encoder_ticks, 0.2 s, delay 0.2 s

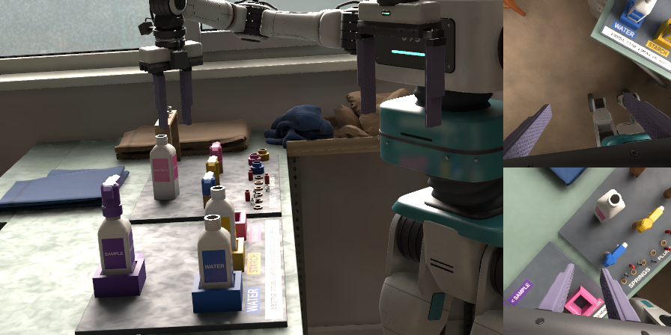R joints 96 79 -80 102 91 -106 -67, 399 -461 228, 0 -6 -100, -100 1 0, 47. L joints 134 46 -105 113 -55 95 -115, 361 187 333, 0 0 -100, 0 -100 0, 128. Torso joints 392. Base. Camera 1236 1092 610, -53 -80 -27, -82 57 -6
3139,2951,1134,3208,3086,838,1282,47,3577,2568,855,3331,1419,3129,736,128,392,0,0,2048

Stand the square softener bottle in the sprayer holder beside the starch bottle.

3125,3057,1155,3182,2980,852,949,47,3577,2567,855,3331,1419,3129,736,128,392,0,0,2048
